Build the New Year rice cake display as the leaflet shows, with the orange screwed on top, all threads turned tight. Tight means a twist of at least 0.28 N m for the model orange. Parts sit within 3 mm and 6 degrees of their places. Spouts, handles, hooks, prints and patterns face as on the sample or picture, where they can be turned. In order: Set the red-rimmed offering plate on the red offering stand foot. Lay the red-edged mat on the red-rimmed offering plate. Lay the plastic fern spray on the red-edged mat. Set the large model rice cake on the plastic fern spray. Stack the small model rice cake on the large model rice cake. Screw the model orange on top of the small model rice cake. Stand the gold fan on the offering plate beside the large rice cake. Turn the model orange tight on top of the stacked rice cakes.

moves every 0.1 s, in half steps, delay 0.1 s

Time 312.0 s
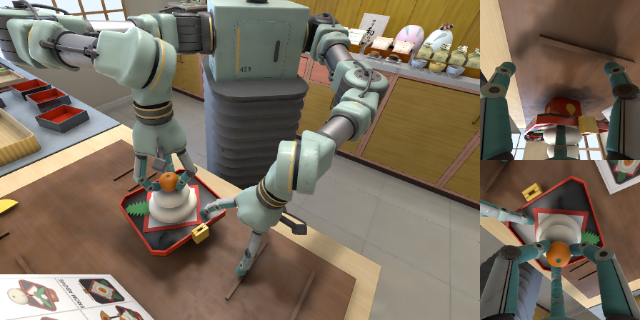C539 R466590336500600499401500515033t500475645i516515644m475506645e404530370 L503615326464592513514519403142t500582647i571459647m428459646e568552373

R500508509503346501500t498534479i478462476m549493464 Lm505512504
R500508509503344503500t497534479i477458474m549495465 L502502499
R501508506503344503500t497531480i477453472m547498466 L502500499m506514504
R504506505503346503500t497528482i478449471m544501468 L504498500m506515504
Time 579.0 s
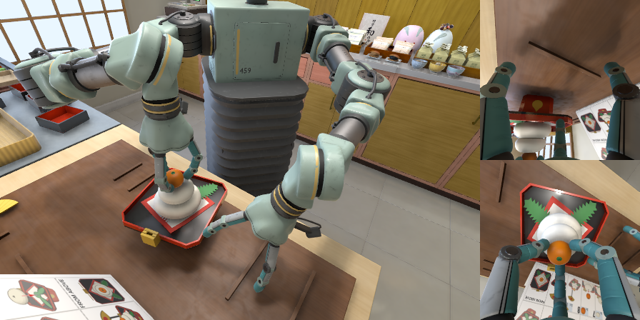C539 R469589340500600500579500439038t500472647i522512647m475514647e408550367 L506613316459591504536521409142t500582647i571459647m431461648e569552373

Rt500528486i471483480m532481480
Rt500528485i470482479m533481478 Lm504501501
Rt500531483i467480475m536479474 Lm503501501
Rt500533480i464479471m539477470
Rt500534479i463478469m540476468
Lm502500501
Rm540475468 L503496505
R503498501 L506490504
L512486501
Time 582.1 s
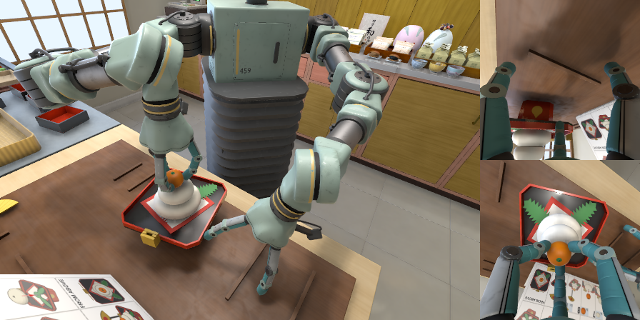C539 R469589339500600500579500439033t500475646i519512645m477513646e408550367 L508616316463593504537519409142t500582647i571459647m428458647e568553373

hold
hold
R501500502500496500500 L499498507
R501502502500492500500
R502504504500484500500t500528486i472482481m532479478 L499498507
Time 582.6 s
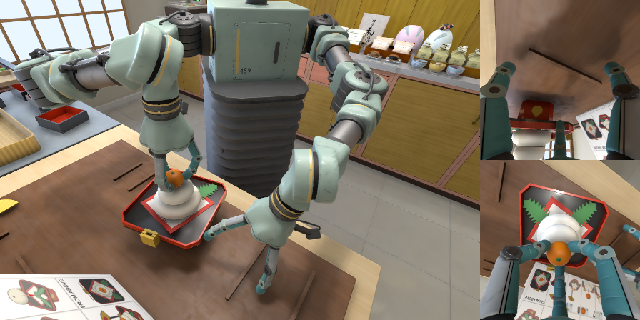C539 R469589339500600500579500439034t500475646i519511645m477513646e408550367 L507616316463593504538519409142t500582647i571459647m429460647e568553373

R502506504500476500500t500531483i469479477m536477474 L498498505m500499499
R501506502500466500500t500534481i466477473m539476470 L496498506m500498499
R501506502500458500500t500535479i466476471m541476467 L495498504
R501506502500452500500m542478467 L495498504
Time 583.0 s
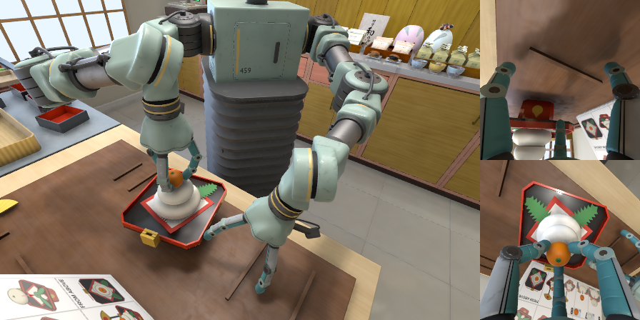C539 R469589340500600500585500448033t500475646i517512645m475511646e407549367 L507615316462593504538519409142t500582647i571459647m430461647e568553373

R501506502500450500500i469474472 L495498504m498497499
R501504502500448500500i471472473m545482468
R500504500500448500500i474471474 L496500506m496496499
R502504499500450500500i476470475m549486468 Lm495496498
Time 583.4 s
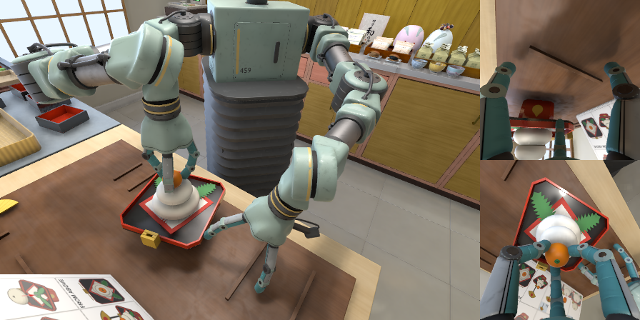C539 R469589340500600500595500470034t500475646i513515644m471506646e407548367 L507615316462592504538519409142t500582647i571459647m432461647e567553373

R503504501500456500500t499535479m550488467 Lm494496497
R505504502499468498500t499535479i479469476m552490467 Lm492497497
Rt499535479i481468476m553492466 Lm491497496
Rt499535479i482466476m554493466 Lm489497496
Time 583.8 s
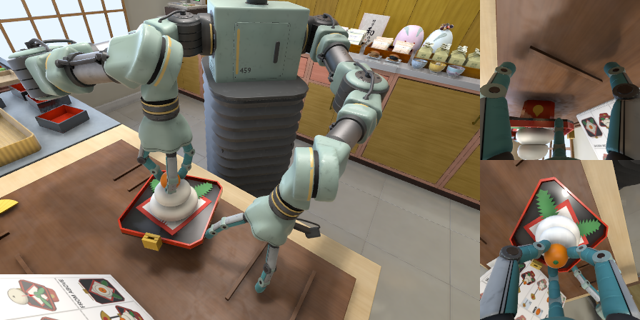C539 R468589340499600500600501492034t500475646i510515643m468503645e406546368 L507615316462592504537519409142t500582647i571459647m434459648e568553373

Rt499535479m555494466 Lm488497495
Rt498535479i483465476m555495466 Lm487496495
Rt498535479i483464476m556496466 L494500505498500496500m487496495
Rt498535479i484463475m556497465 Lm486496494
Rt498535479i484462475 Lm485496494
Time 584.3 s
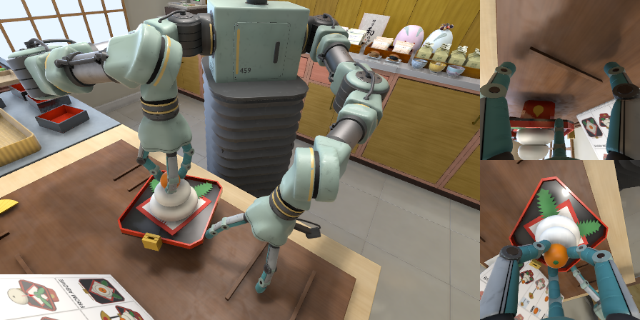C539 R468589340500600499600500493034t500475646i510515643m468503646e406546368 L507615316462592504537519409142t500582647i571459647m433459648e568553373

Rt498535479i485461475m557499464 Lm485496493
R507504501502500499500t499519492i486479487m540492481 Lm484496493
R507502501502514499500t500501500i499500500m501500500 Lm483496492
R506500499502528499500t500499500i501501500m499501500
R504498498499538498500t500499499i503502500m498502500 L495500504m484495492
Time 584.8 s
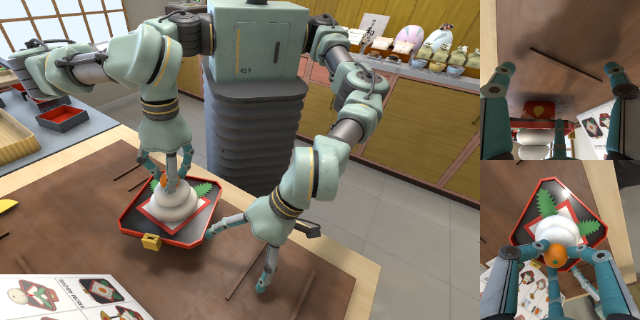C539 R468589340500600500599500490036t500472646i510514643m467502646e406546368 L507615316462592504537519409142t500582647i571459647m432460648e568553373

R502498499499544498500t500499499i504502500m499503500 L499498503
R502494499499548498500t500495499i512505501m496506500 L503494503m489493493
R503492501500544500500t500494500i514503502m501510501 L506494504
R503494501500532500500t500495500i513501502m503509501 L509494505m495495496
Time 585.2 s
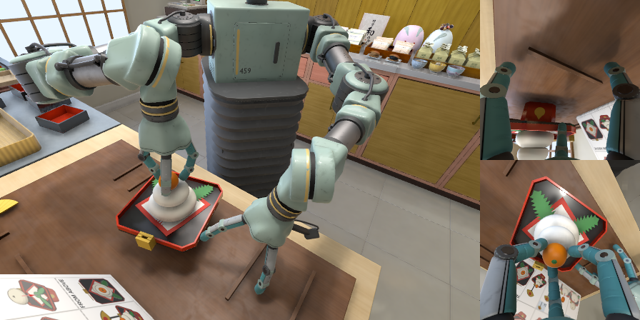C539 R468589339500600500595500467044t500468646i515517644m465505646e406548367 L507616316463593504538518409142t500582647i571459647m421460644e568553373

R501496502500518500500t500499501i509499502m505508501 Lm499497499
Rm504505500 Lm502498501
Rt500502500 Lm506499503
R502496504t500501500 Lm508501504
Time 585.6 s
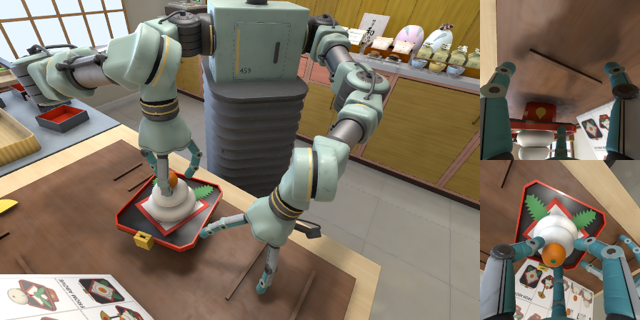C539 R468589339500600500589500454054t500464647i528518646m469516647e407548367 L508616316463593503537518409142t500582647i571459647m418456641e569553373

Ri501500500 Lm509503504
hold
Lm504502502
hold
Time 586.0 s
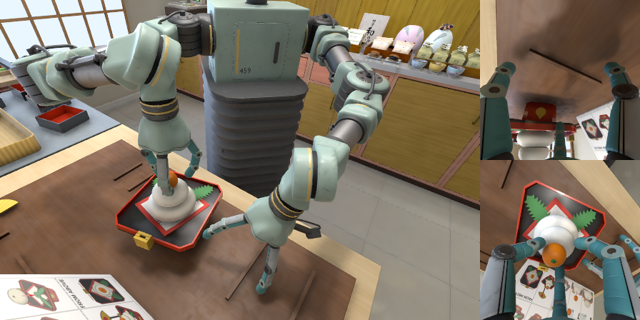C539 R468589339500600500589500454053t500465647i529517646m470517646e407548367 L508616316463593503537518409142t500582647i571459647m427458645e569553373

R501498502
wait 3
R493496499 L496498495
R486496493500496500500 L490496489
R486496493500472500500 L487496491
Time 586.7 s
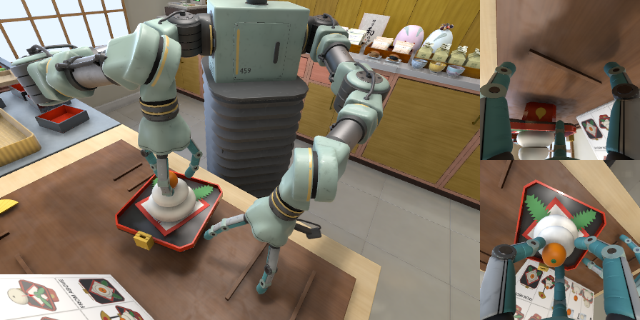C539 R468589339500600500589500454053t500465647i530517646m470517646e407548367 L508616316463593503538518409142t500582647i571459647m429459647e568553373

R491496495500442500500 L491496500
R498496501498408501500
R503496503498384501500
R504496505498368501500
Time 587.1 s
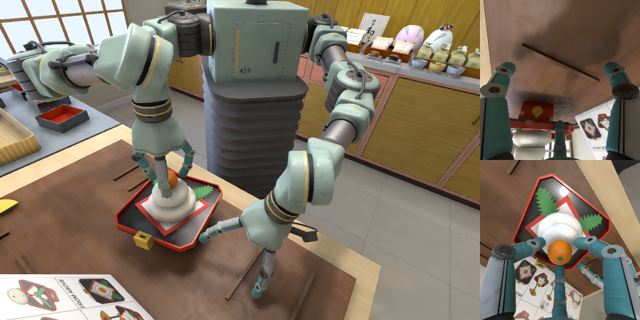C539 R466589337500600500597500477053t500465647i530517646m470517646e405546368 L506616314463593504537518409142t500582647i571459647m429459647e564553373

R503496503500364500500
R502498504500376500500
R501498502500398500500
R502498504500434500500
